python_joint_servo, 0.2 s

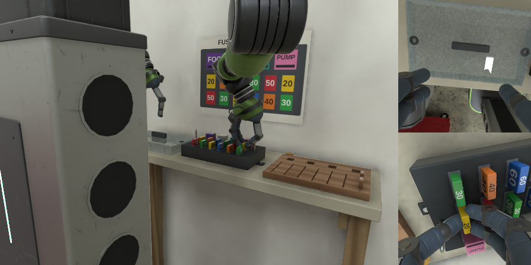R joints -35 0 86 -32 -96 -45, 442 -46 914, 27 14 -95, 7 98 17, 2, tips 0 -9 143, 12 9 146, -12 11 147. L joints 27 -4 102 38 -112 72, 403 312 987, 4 1 -100, -1 -100 -1, 80, tips 0 49 145, 12 -48 147, -12 -48 147. Torso joints 835. Base. Camera -296 -344 1118, 83 52 -22, 54 -84 1
right.servo_j([-0.603, -0.006, 1.500, -0.552, -1.671, -0.793])
right.gripper.move(0.002)
right.move_thumb(0.000, -0.009, 0.143)
right.move_index(0.012, 0.009, 0.146)
right.move_middle(-0.012, 0.011, 0.147)
left.servo_j([0.466, -0.076, 1.787, 0.669, -1.950, 1.256])
left.gripper.move(0.080)
left.move_thumb(0.000, 0.049, 0.145)
left.move_index(0.012, -0.048, 0.147)
left.move_middle(-0.012, -0.048, 0.147)
torso.move(0.835)
base.move(0.000, 0.000, 0.000)

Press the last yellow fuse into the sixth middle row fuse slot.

right.servo_j([-0.598, 0.002, 1.456, -0.547, -1.638, -0.781])
right.gripper.move(0.000)
right.move_thumb(0.000, 0.019, 0.125)
right.move_index(0.012, -0.017, 0.132)
right.move_middle(-0.012, -0.016, 0.133)
left.servo_j([0.465, -0.072, 1.785, 0.670, -1.951, 1.259])
left.gripper.move(0.081)
left.move_thumb(0.000, 0.049, 0.146)
torso.move(0.834)
